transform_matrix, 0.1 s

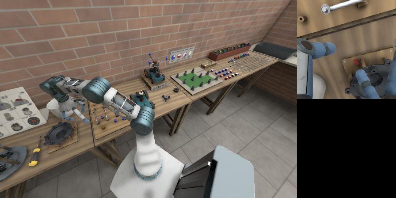R 641 65 965, 0 1 -100, -6 100 1, 60, tips 0 -39 157, 124 0 138, 0 40 157, -124 0 138. Base. Head -54 46. Camera -13 98 1557, 40 -56 -72, -81 -59 0
matrix: -0.998 -0.058 -0.003 0.641 -0.058 0.998 0.011 0.065 0.002 0.011 -1.000 0.965; gripper: 0.060; thumb: 0.000 -0.039 0.157; index: 0.124 0.000 0.138; middle: 0.000 0.040 0.157; ring: -0.124 0.000 0.138
base: 0.000 0.000 0.000
head: -0.946 0.810

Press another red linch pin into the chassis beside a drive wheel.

matrix: -0.990 -0.141 -0.002 0.647 -0.141 0.990 0.001 0.073 0.002 0.001 -1.000 0.959; ring: -0.124 0.000 0.139
